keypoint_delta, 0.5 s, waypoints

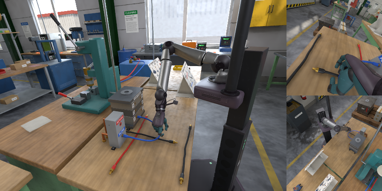R 96 608 744, 27 96 -5, -51 10 -85, 19, tips 17 23 107, 17 71 108, 6 43 74, -10 40 66, -21 40 59. Base. Camera 664, -3 42 91, 100 6 0

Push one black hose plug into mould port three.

R519524494493504497501497482t500500500i500500500m500500500r500500500l500500500 B500500500
